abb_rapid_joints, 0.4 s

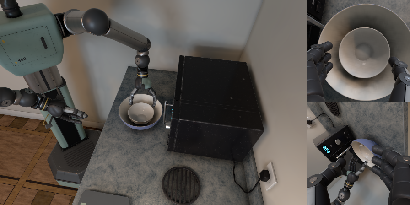R joints 107 35 -126 133 -8 -32 -47, 467 60 230, 44 70 -57, -66 -18 -73, 49, tips 0 -34 145, 23 33 146, 0 33 146, -23 33 146. L joints 115 -4 125 116 68 -8 -145, 489 388 147, 35 -22 -91, -60 -80 -4, 114, tips 0 70 145, 23 -57 147, 0 -62 147, -23 -61 147. Torso joints 872. Camera 1134 -34 964, -54 42 -73, 59 81 2
T_ROB_R: MoveAbsJ [106.7,34.8,-125.6,133.0,-8.4,-31.9,-47.1], vmax, fine, tool0;
T_ROB_R: g_MoveTo 49.1;
T_ROB_R: Set_thumb [0.0,-34.0,144.6];
T_ROB_R: Set_index [23.0,32.8,146.4];
T_ROB_R: Set_middle [0.0,32.8,146.4];
T_ROB_R: Set_ring [-23.0,32.8,146.4];
T_ROB_L: MoveAbsJ [114.9,-3.9,125.4,116.4,68.5,-7.6,-144.7], vmax, fine, tool0;
T_ROB_L: g_MoveTo 113.8;
T_ROB_L: Set_thumb [0.0,69.8,145.1];
T_ROB_L: Set_index [23.0,-57.1,146.9];
T_ROB_L: Set_middle [0.0,-61.7,146.7];
T_ROB_L: Set_ring [-23.0,-60.5,146.9];
Set_torso [871.8];

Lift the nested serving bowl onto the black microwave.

T_ROB_R: MoveAbsJ [95.3,30.1,-125.1,128.1,4.4,-37.4,-72.1], vmax, fine, tool0;
T_ROB_R: g_MoveTo 49.6;
T_ROB_R: Set_thumb [0.0,-34.4,144.6];
T_ROB_R: Set_index [23.0,32.6,146.4];
T_ROB_R: Set_middle [0.0,32.6,146.4];
T_ROB_R: Set_ring [-23.0,32.6,146.4];
T_ROB_L: MoveAbsJ [116.5,1.1,124.8,119.7,68.5,-14.3,-137.9], vmax, fine, tool0;
T_ROB_L: g_MoveTo 83.6;
T_ROB_L: Set_thumb [0.0,55.1,145.4];
T_ROB_L: Set_index [23.0,-39.6,146.9];
T_ROB_L: Set_middle [0.0,-44.1,146.7];
T_ROB_L: Set_ring [-23.0,-43.3,146.9];
Set_torso [870.6];
